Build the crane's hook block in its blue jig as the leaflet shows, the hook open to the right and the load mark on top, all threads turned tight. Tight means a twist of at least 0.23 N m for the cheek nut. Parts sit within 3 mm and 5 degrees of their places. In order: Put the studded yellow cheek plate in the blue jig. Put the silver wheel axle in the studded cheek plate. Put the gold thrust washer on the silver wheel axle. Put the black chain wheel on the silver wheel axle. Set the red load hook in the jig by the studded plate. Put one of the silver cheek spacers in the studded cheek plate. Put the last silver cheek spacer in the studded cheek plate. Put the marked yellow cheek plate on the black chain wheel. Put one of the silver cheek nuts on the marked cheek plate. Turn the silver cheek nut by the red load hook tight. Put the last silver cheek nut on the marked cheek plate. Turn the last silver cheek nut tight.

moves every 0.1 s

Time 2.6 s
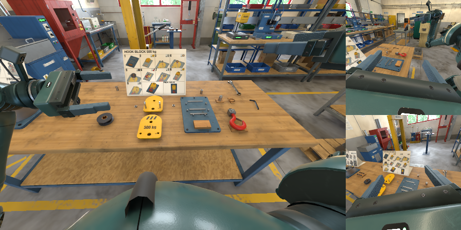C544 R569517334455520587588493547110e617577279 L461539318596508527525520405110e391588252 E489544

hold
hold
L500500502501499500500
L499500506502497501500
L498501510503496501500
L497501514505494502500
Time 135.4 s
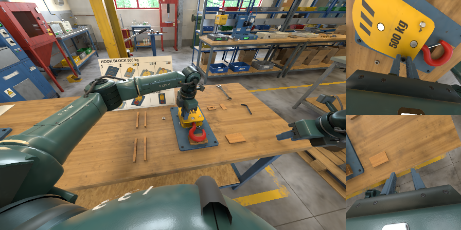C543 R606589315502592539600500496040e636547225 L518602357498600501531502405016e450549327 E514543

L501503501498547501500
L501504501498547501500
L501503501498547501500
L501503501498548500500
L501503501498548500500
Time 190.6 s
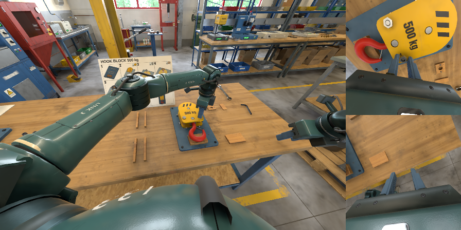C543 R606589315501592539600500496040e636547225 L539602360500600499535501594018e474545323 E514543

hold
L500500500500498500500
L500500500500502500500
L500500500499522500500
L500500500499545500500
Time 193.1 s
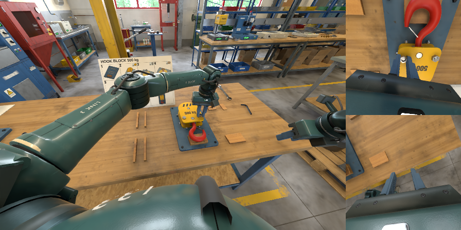C543 R606589315502592539600500496040e636547225 L539603360500600499401500516016e474543323 E514543

L500500500498559500500
L500500500498556500500
L500500500499537500500
L500500500500515500500
hold
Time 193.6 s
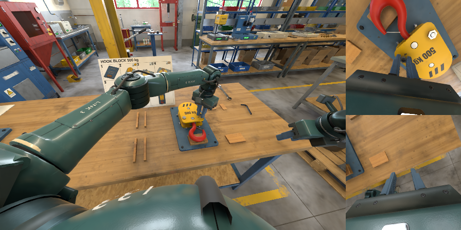C543 R606589315502592539600500496040e636547225 L539603360500600499432501573016e474543323 E514543

hold
L500500500500500500510
L500500500500500500509
hold
hold
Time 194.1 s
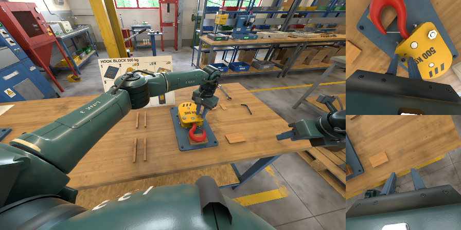C543 R606589315501592539600500496040e636547225 L539603360500600499432501573025e474543323 E514543

L500500500500497500500
L500500500500478500500
L500500500501456500500
L500500500501444500500
L500500500501441500500
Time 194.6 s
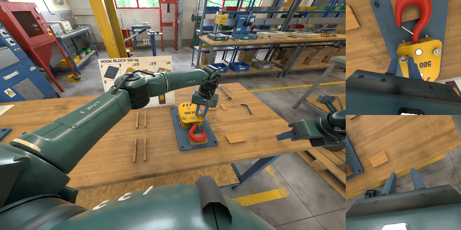C543 R606589315501592539600500496040e636547225 L539603360500600499402500518025e474543323 E514543

L500500500501441500500
L500500500501441501500
L500500500501441501500
L500500499501441500500
L500500500502441500500
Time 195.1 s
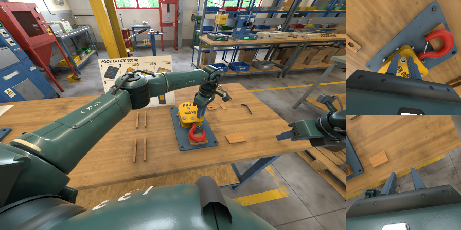C543 R606589315501592539600500496040e636547225 L539603360500600498439499421025e475543323 E514543

L500500500502441500500
L500500500501441500500
L500499500501440500500
L500500500501440500500
L500500500501441501500
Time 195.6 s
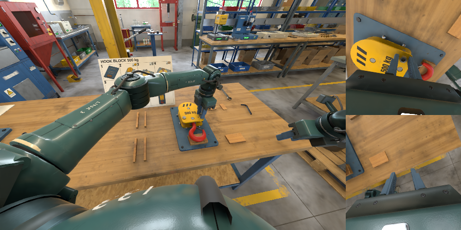C543 R606589315502592539600500496040e636547225 L539603360500600499542499409025e474544323 E514543

L500500500501441501500
L501500500502441500500
L500500500502441500500
L499500500501441500500
L500500500501441500500
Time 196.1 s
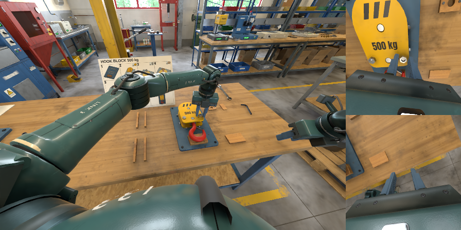C543 R606589315502592539600500496040e636547225 L539603360500600499600500496025e474544323 E514543

L500500500501441501500
L500499500501441501500
L500499500501441500500e499503500
L500500500502441500500
L500501500501444500487
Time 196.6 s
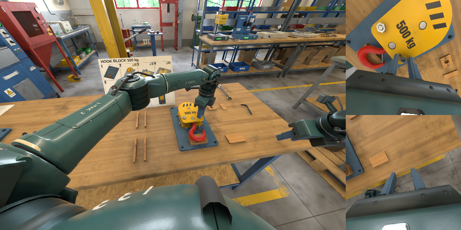C543 R606589315502592539600500496040e636547225 L539602360500600499551501586025e474545323 E514543

L500500500501463500500
L500500500500485500500
hold
L500500500500502500500
L500500500500522500500
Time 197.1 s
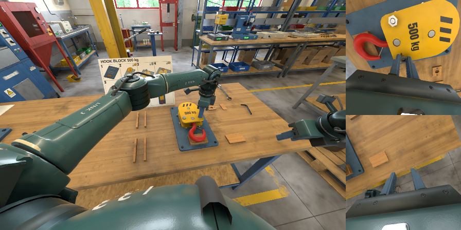C543 R606589315502592539600500496040e636547225 L539602360500600499534501594016e474545323 E514543

L500500500499545500500
L500500500499557500500
L500500500498559500500
L500500500498559500500
L500500500499559500500
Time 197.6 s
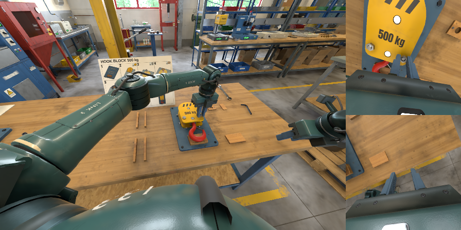C543 R606589315502592539600500496040e636547225 L539603360500600499598500519016e474544323 E514543

L500500500499559500500
L500500500498559500500
L500500500498559500500
L501500500499559500500
L501500500499559499500
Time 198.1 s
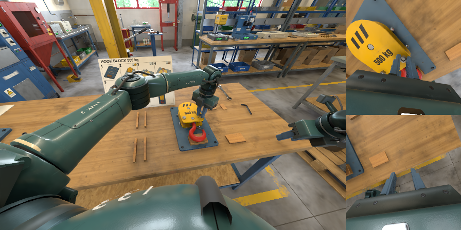C543 R606589315502592539600500496040e636547225 L539603360499600499562500422016e475544323 E514543

L501500500498559499500
L501500500498559500500
L501500500498560500500
L501500500498560499500
L501500500498559499500
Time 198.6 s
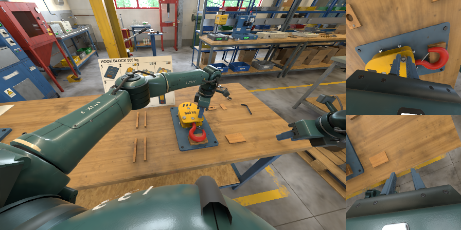C543 R606589315502592539600500496040e636547225 L539603360500600499459499409016e475544323 E514543

L501500500498559499500
L501500500498559500500
L501500500498559500500
L501500500498559499500
L500500500498559499500
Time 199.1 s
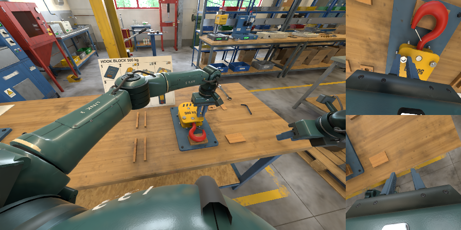C543 R606589315502592539600500496040e636547225 L539603360500600498400500494016e475543323 E514543

L500500500499559500500
L500500500499559500500
L500500500499557500500
L500500500499538500500
hold
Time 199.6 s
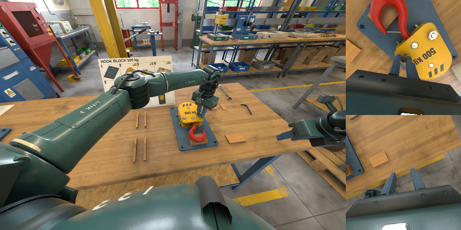C543 R606589315501592539600500496040e636547225 L539603360500600499432501573016e474543323 E514543

hold
hold
L500500500500500500510
L500499500500500500509
hold
L500500500
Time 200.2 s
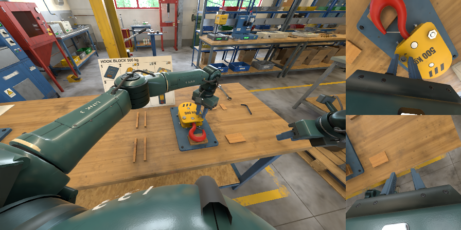C543 R606589315502592539600500496040e636547225 L539603360500600499432501573025e474543323 E514543

L500501500500489500500
L500501500500467500500
L500500500501449500500
L500500499501442500500
L500500500501441500500
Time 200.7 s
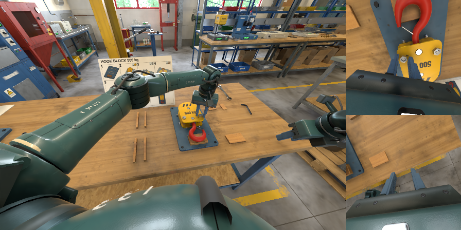C543 R606589315501592539600500496040e636547225 L539603360500600499402500518025e474543323 E514543

L500500500501440500500
L500500500501440501500
L500500500501441501500
L500500500501441500500
L500500500502441500500
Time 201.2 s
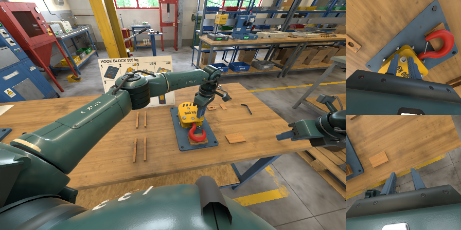C543 R606589315501592539600500496040e636547225 L539603360500600498439499421025e475543323 E514543

L500500500502441500500
L500500500501441500500
L500500500501441500500
L500500500501441500500
L500500499501441501500
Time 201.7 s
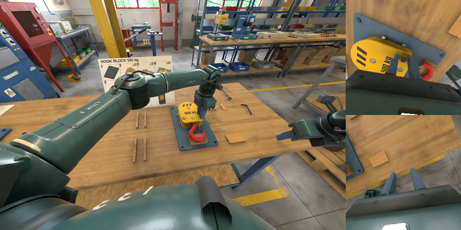C543 R606589315502592539600500496040e636547225 L540603360500600499542499409025e474544323 E514543

L500500500501441501500
L500500500501441500500
L500500500502441500500
L500500500502441500500
L500500500501440501500
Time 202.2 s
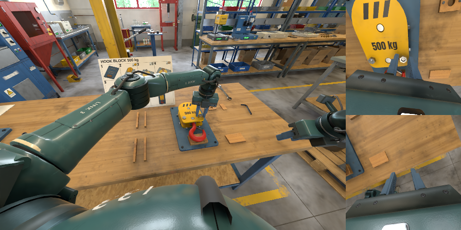C543 R606589315502592539600500496040e636547225 L540603360500600499600500495025e474544323 E514543

L500500500501440500500
L500500500501441500500e500504500
L500500500501441500500
L500500500501441501500
L500500500501452501487
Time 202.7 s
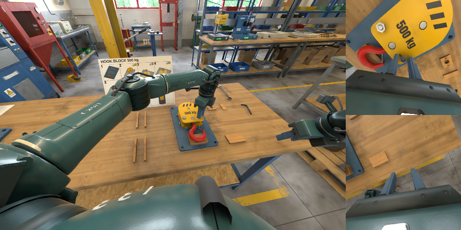C543 R606589315502592539600500496040e636547225 L539603360500600499550501587025e475545323 E514543

L500500500501475500500
L500500500500493500500
L500500500500499500500
L500500500500511500500
L500500500499534500500
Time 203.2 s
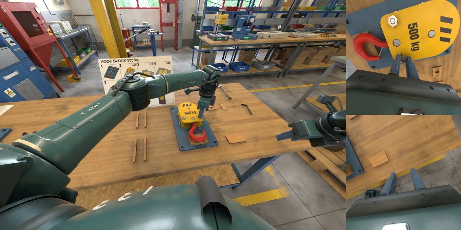C543 R606589315501592539600500496040e636547225 L539603360500600499531501595016e474545323 E514543

L500500500499552500500
L500500500498558500500
L500500500498559500500
L500500500498559499500
L500500500499559499500
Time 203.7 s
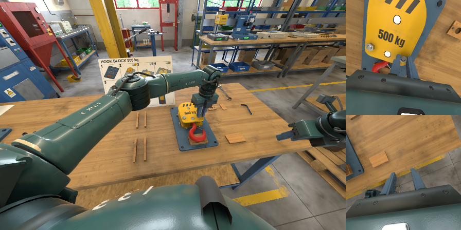C543 R606589315502592539600500496040e636547225 L539603360500600499598500519016e474545323 E514543

L500500500499559500500
L500500500499560500500
L500500500498560500500
L501500500498559500500
L501500500498559500500
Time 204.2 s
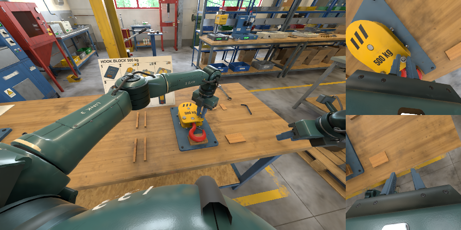C543 R606589315502592539600500496040e636547225 L539603360499600499562499421016e475544323 E514543

L501500500499559499500
L501500500498559499500
L501500500498559499500
L501500500498559499500
L501500500498560499500
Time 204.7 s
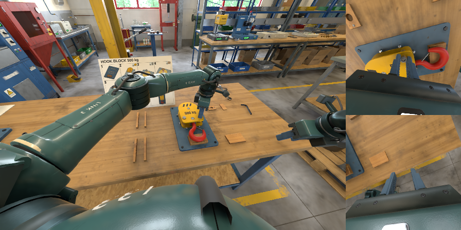C543 R606589315502592539600500496040e636547225 L539603360500600499459499409016e475544323 E514543

L501500500498559500500
L501500500499559500500
L501500500499560499500
L500500500498559500500
L500500500498559500500
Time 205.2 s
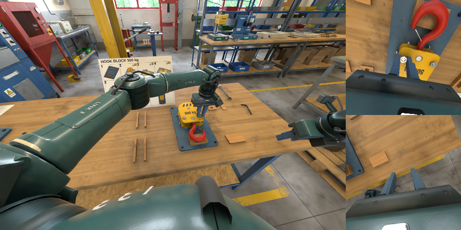C543 R606589315502592539600500496040e636547225 L539603360500600499400500494016e475544323 E514543

L500500500498559500500
L500500500499559500500
L500500500499548500500
L500500500499526500500
hold
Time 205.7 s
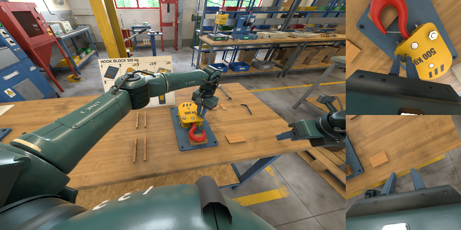C543 R606589315501592539600500496040e636547225 L539603360500600499432501573016e475544323 E514543

hold
L500500500500500500510
L500500500500500500509
hold
hold
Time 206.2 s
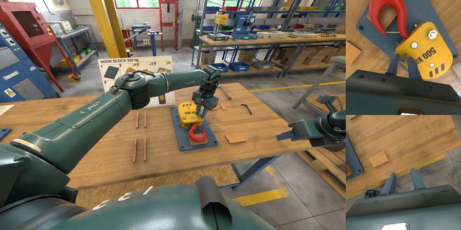C543 R606589315502592539600500496040e636547225 L539603360500600499432501574025e475544323 E514543

L500500500500497500500
L500500500500478500500
L500500500501456500500
L500500499501444500500
L500500500501441500500
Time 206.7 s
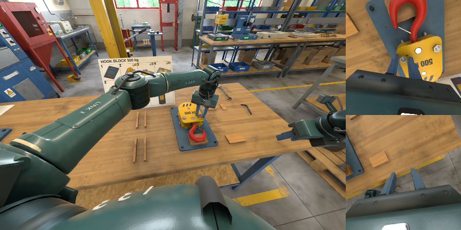C543 R606589315501592539600500496040e636547225 L539603360500600499404500528025e475544323 E514543

L500500500501441500500
L500500500501441500500
L500500500501441500500
L500500500501441501500
L500500500501441501500
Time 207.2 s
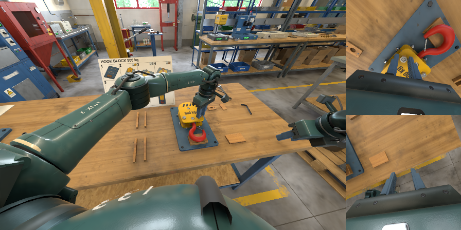C543 R606589315502592539600500496040e636547225 L539603360500600498430499428025e475544323 E514543

L500500500502441500500
L500500500502440500500
L500500500501440500500
L500500500501441500500
L500500500501441501500
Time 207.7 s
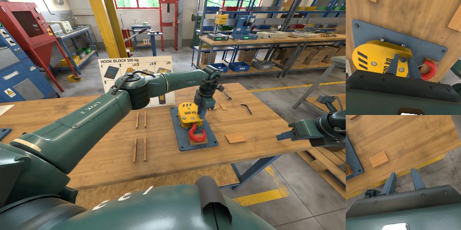C543 R606589315501592539600500496040e636547225 L539603360500600498532499405025e474544323 E514543

L500500500501441501500
L501500500501441500500
L500500500502441500500
L500500500502441501500
L500500500501441501500
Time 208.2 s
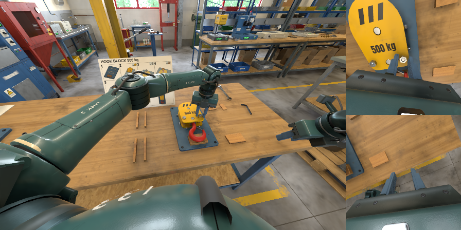C543 R606589315502592539600500496040e636547225 L540603360500600499599500484025e475544323 E514543

L500500500501441500500
L500500500501441500500
L500500500501441500500e499504500
L500500499501441501500
L499500500501443501487
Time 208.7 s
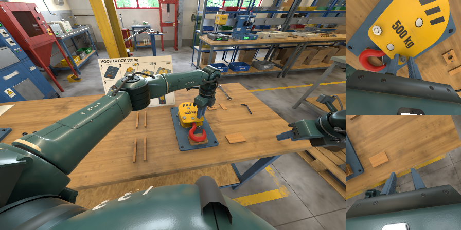C543 R606589315501592539600500496040e636547225 L539603360500600498560502580025e475545323 E514543

L500499500501462500500
L500500500
L500500500500498500500
L500500500500503500500
L500500500500522500500
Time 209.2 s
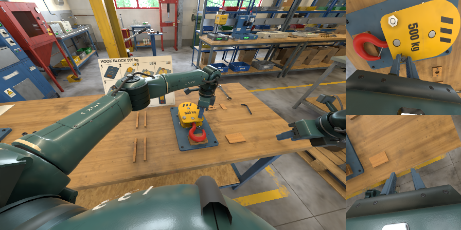C543 R606589315501592539600500496040e636547225 L539603360500600498531502595016e474545323 E514543

L500500500499544500500
L500500500499556500500
L500500500499559500500
L500500500498559500500
L500500500498559500500
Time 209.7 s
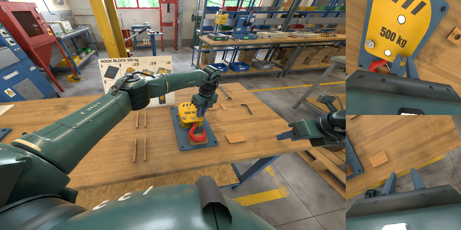C543 R606589315502592539600500496040e636547225 L539603360500600499596501529016e474544323 E514543

L500500500498559500500
L500500500499559500500
L500500500499559500500
L500500500498560499500
L500500500498560500500
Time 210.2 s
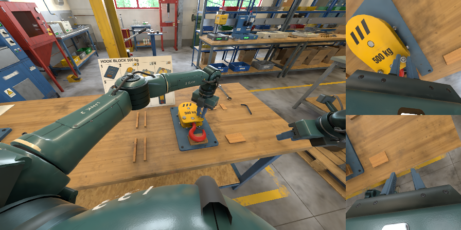C543 R606589315501592539600500496040e636547225 L539603360500600499570499428016e474544323 E514543

L500500500499559500500
L500500500499559499500
L500500500498559500500
L500500500498559500500
L500500500498559500500
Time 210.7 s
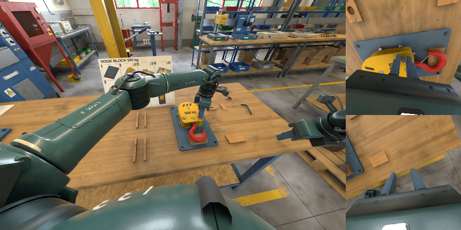C543 R606589315501592539600500496040e636547225 L539603360500600499469499405016e475544323 E514543

L500500500498559499500
L500500500498559500500
L500500500499559500500
L500500500499559500500
L500500500498559500500
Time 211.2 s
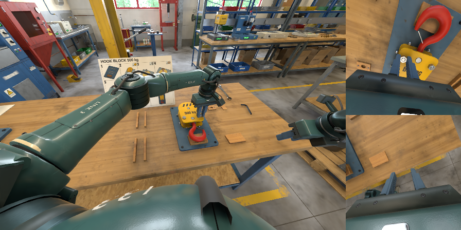C543 R606589315501592539600500496040e636547225 L539603360500600499401500483016e474544323 E514543

L500500500498559500500
L500500500498559500500
L500500500499557500500
L500500500499537500500
L500500500499515500500
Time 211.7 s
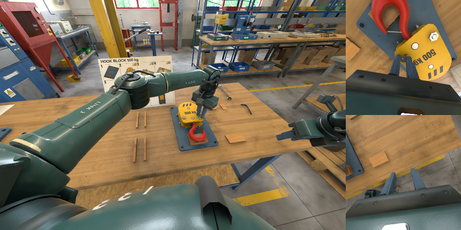C543 R606589315502592539600500496040e636547225 L539603360500600499430501572016e475543323 E514543

hold
hold
L500500500500499500510
L500500500500500500509
hold
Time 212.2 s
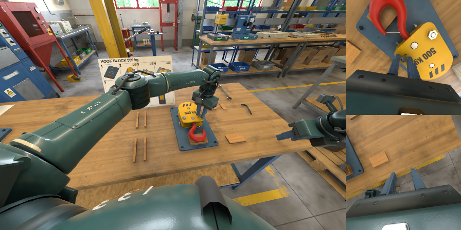C543 R606589315502592539600500496040e636547225 L539603360499600499432501573025e475543323 E514543

hold
L500500500500497500500
L500500500501478500500
L501500500501455500500
L500500500501443500500
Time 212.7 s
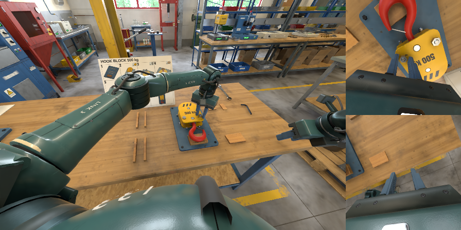C543 R606589315502592539600500496040e636547225 L539603360500600499412500548025e475543323 E514543

L500500500501441500500
L500500500501441500500
L500500500501441500500
L500501500501441500500
L500500500502441501500
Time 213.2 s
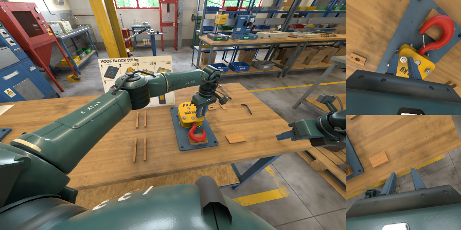C543 R606589315501592539600500496040e636547225 L539603360500600498417499444025e475544323 E514543

L500500500502441501500
L500500500501441500500
L500500500501441500500
L500500500501441500500
L500500499502441500500
